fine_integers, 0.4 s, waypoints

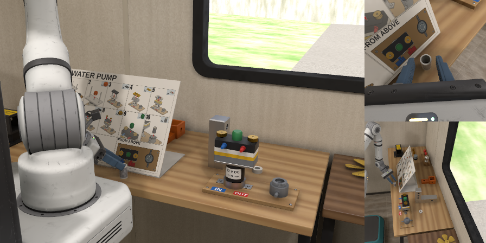R 417 103 50, 57 -53 -63, -68 -73 0, 41. Base. Camera -508 -542 566, 85 40 -33, 43 -90 1
41671,10286,5040,24008,-9449,11423,4122,0,0,0

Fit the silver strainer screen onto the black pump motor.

42632,9335,3622,24013,-9430,11465,4122,-18,0,0
